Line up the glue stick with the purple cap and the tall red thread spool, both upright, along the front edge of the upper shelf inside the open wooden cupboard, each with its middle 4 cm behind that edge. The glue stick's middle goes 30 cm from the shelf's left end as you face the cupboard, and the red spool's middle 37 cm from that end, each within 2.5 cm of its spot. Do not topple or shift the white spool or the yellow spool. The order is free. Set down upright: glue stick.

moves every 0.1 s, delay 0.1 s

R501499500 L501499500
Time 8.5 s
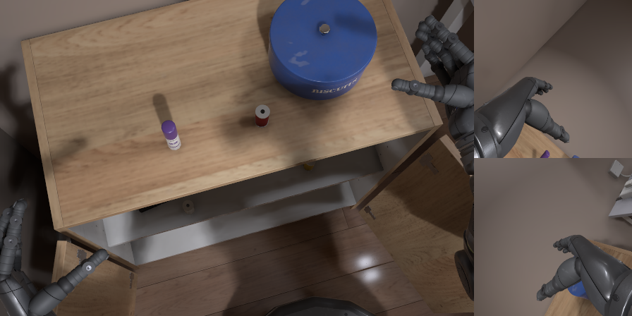C573 R565665343414486550549510587096t515488623i521606624m504606625r487607622l472604602e615742274 L445664279553489584581537454096t515512623i521394624m504394625r487393622l472396602e467746196

hold
Li501500500r500511501l500502501
Li502500500m501500500r500542494l502524507
Li502500500m502500500r502563467l506554496
Lr503550448l507561468
Ll505538455
Ll501511465
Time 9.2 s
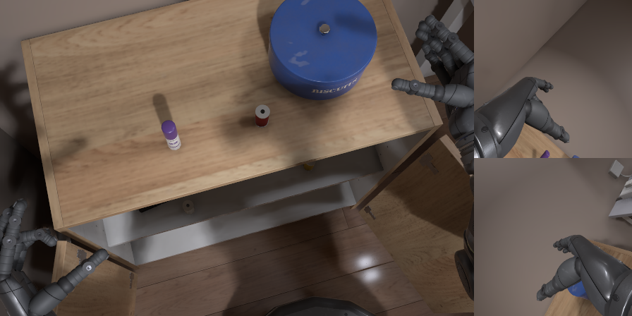C573 R565665343414486550549510587096t515488623i521606624m504606625r487607622l472604602e615742274 L445664279553489584581537454096t515512623i523395624m506394625r490460580l478459586e467746196

Ll500500486
Li500502501r500499495l500498494
L503501502499501500500t500494501i500509501m500506500
L507504506497501501500t500489501i500514501m500512500
L514509514495503501500t500488501i501512500m500512500r500500499
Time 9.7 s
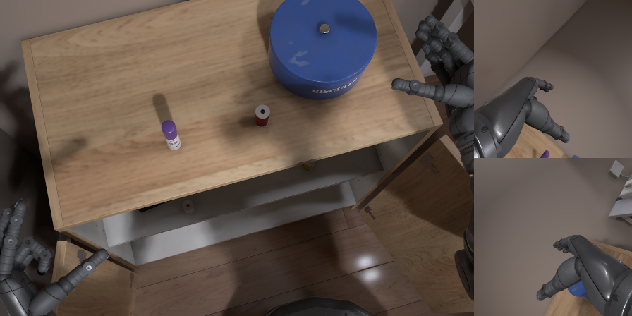C573 R565665343415486550549510587096t515488623i521606624m504606625r487607622l472604602e615742274 L445665279553489584581537453094t515509624i523401626m506397625r490460567l478461560e467746195

L521513521492504501500t500488500i501504500m500512500
L527518528489506502500t500495500i500504500m500505500
L532522532487507503500t500495500m500504500
L535526535486508503500t500491500i500505500m500503500r500500499l500500499
L536526535485507504500t500498500i500501500m500502500r500501500
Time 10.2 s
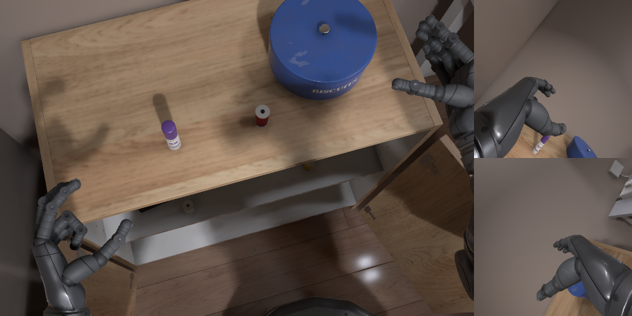C573 R565665343415486550549510587096t515488623i521606624m504606625r487607622l472604602e615742274 L458675292561506579574530440069t515495624i524412626m506411625r490460566l478461560e464745199

L537526535485507505500r499500500e492496523
L538526534485507505500r500500501l501500500e493495527
L539526533486507505500e496495529
L540525532486507506500e498495531
L541524532487507506500
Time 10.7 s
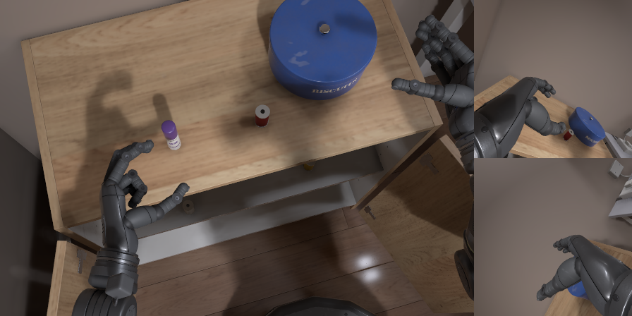C573 R565665343415486550549510587096t515488623i521606624m504606625r487607622l472604602e615742274 L477690310569530566564518425066t515494624i524413626m506412625r490460566l479460559e461743212

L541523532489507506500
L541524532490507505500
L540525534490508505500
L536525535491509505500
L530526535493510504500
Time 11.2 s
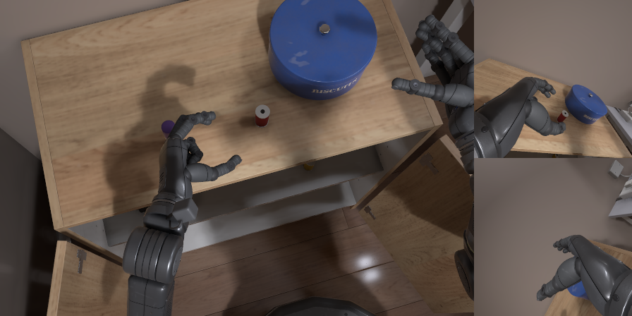C573 R565665343415486550549510587096t515488623i521606624m504606625r487607622l472604602e615742274 L496702325573546551553509416066t515494624i524413626m506412625r490460567l479460559e464741226

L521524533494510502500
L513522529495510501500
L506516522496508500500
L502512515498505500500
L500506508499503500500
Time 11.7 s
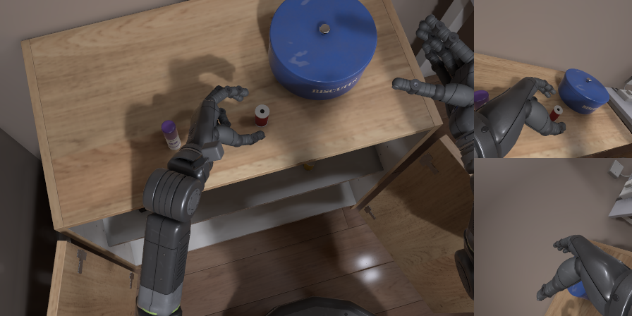C573 R565665343415486550549510587096t515488623i521606624m504606625r487607622l472604602e615742274 L507716341578554531537500407066t515494624i524413626m506412625r490460567l479460559e467736239

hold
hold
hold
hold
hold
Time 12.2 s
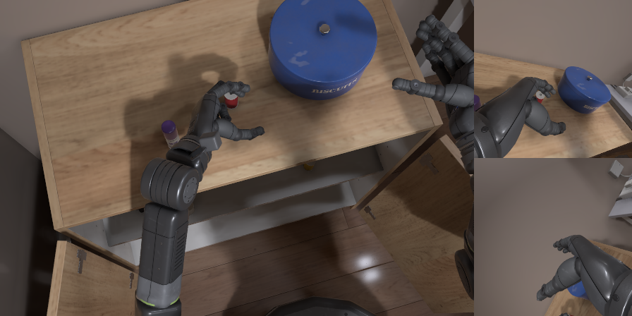C573 R565665343415486550549510587096t515488623i521606624m504606625r487607622l472604602e615742274 L507717342579554529535500406066t515494624i524413626m506412625r490460567l479460559e467736240

L500498499
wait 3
L502496502500502500500
L503493505500505500500
L504491511500508500500
L503489515500511500500
L499488518500515500500
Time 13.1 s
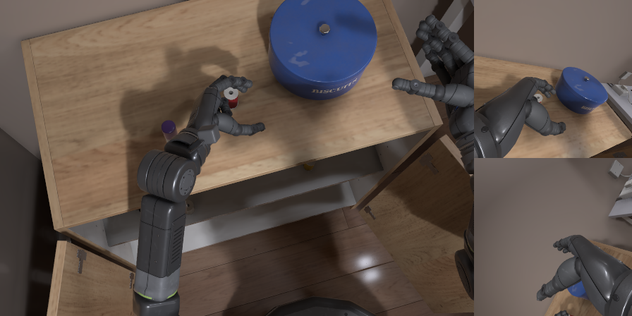C573 R565665343415486550549510587096t515488623i521606624m504606625r487607622l472604602e615742274 L508714345581554523527500404066t515494624i524413626m506412625r490460567l479460559e466731246

L493489519500517500500
L485493520500518500500
L479498518500518500500
L476504514500518500500
L476508510500516500500
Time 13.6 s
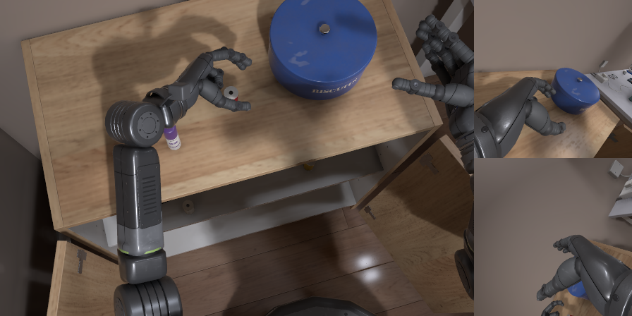C573 R565665343415486550549510587096t515488623i521606624m504606625r487607622l472604602e615742274 L501711354584554497497499400066t515494624i524413626m506412625r490460567l479460559e465715261

L479510506500514500500
L483509503501511500500
L487507500501508500500
L491505499501505501500
L496502499500502501500
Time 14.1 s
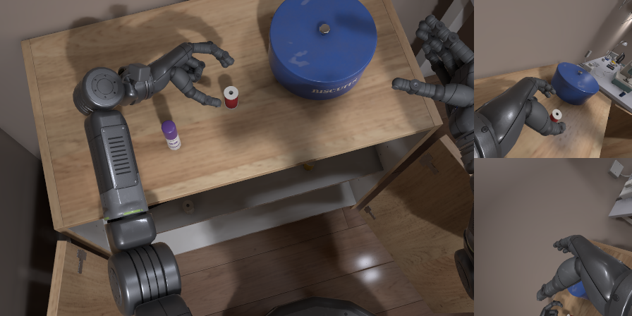C573 R565665343415486550549510587096t515488623i521606624m504606625r487607622l472604602e615742274 L492716356582553480476500403066t515494624i524413626m506412625r490460567l479460559e465702269

hold
hold
hold
hold
L503503498t500497500i500502500m501503500
L505508497t500491500i500507500m501508500
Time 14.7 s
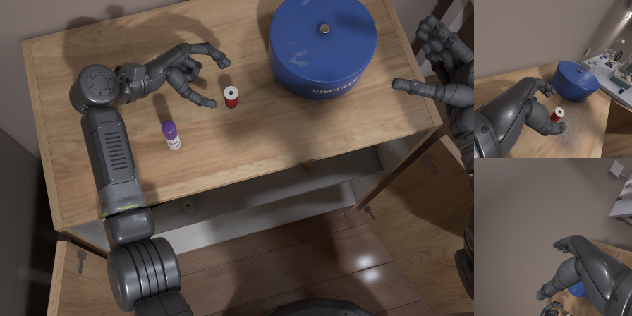C573 R565665343415486550549510587096t515488623i521606624m504606625r487607622l472604602e615742274 L492717356582554479475500403066t515494624i524413626m506412625r490460567l479460559e466702269

L508514497t500499500i500502500m500504500
L510516497t500490500i500504500m500504500r500500498l500500499
L511516497t500499500m500502500r500500499l500501500
L509513497t500496500i500505500m500505500
L506509497t500498500i500505500m500505500r500500501l500500501
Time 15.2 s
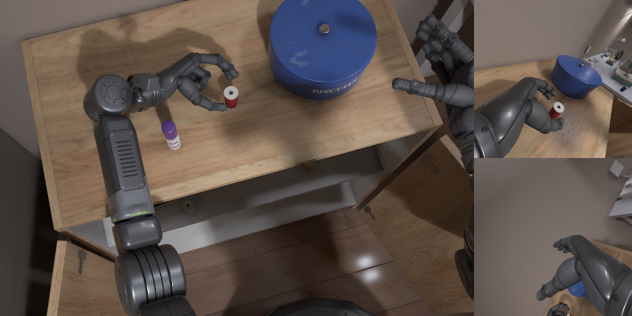C573 R565665343415486550549510587096t515488623i521606624m504606625r487607622l472604602e615742274 L496725355582554479475500403051t515486624i524419626m506420625r490460565l479461559e468708267

L504506497t500495500i500502500m500503500
L503503498t501481497i499509499m500508498r500499498l500499498
Lt500498500i500503500m500502500r499500500l501500500
Lt500504500i501500500m500499500l500500501
Li501497500r500500501
